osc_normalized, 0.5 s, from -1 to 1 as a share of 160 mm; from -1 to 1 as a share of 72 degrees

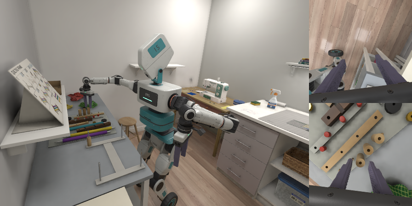R 340 -664 92, 0 0 -100, 46 -89 0, 44. L 300 451 174, 0 0 -100, 97 26 0, 80. Base. Camera 858 813 709, -65 -67 -35, -74 67 7

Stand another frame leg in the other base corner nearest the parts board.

[0.004, 0.001, -0.209, 0.000, 0.002, 0.000, 0.31, 0.000, 0.000, 0.000, 0.000, 0.000, 0.000, -0.26, 0.000, 0.000, 0.000]
